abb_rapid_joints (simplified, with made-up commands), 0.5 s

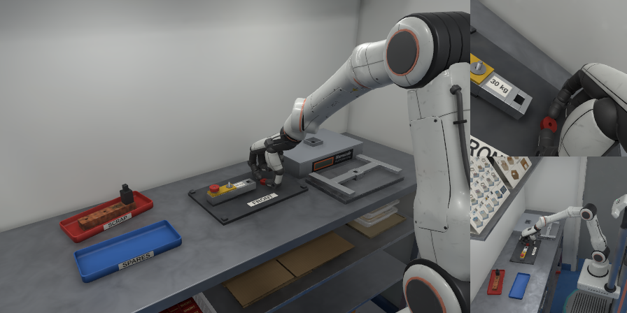R joints 9 16 108 27 24 -52, 689 -37 11, 4 1 -100, 99 16 4, 8, tips 24 45 154, 25 88 156, 9 62 91, -14 59 81, -31 59 73. Torso joints 368. Base. Camera -151 450 531, 83 -38 -40, -43 -90 -3
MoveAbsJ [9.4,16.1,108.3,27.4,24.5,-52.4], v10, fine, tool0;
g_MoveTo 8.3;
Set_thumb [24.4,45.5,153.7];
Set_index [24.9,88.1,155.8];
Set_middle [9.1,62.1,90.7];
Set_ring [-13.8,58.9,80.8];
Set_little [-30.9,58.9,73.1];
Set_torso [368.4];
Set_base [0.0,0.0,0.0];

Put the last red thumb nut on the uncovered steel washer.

MoveAbsJ [5.4,11.2,107.8,15.3,28.2,-39.1], v150, fine, tool0;
g_MoveTo 0.0;
Set_thumb [24.5,49.0,152.6];
Set_index [25.3,85.4,154.9];
Set_middle [9.2,63.1,89.2];
Set_ring [-14.4,60.9,79.3];
Set_little [-30.4,58.8,72.9];
Set_base [-0.2,0.0,0.0];
